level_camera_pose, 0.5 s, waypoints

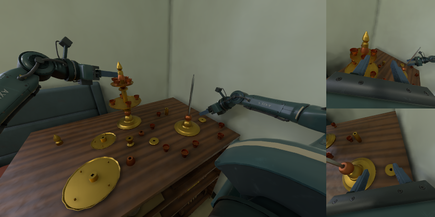R 262 344 588, -46 69 56, 78 0 63, 68. L -229 92 478, 52 24 82, 85 -2 -53, 60. Base. Head -39 29. Camera 440, 0 48 88, 100 0 0
R565586397454569556578500563068 L443523370552524582585498447060 B500500500 E500500

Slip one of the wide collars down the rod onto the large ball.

R569594402467569565589500546068 E499500
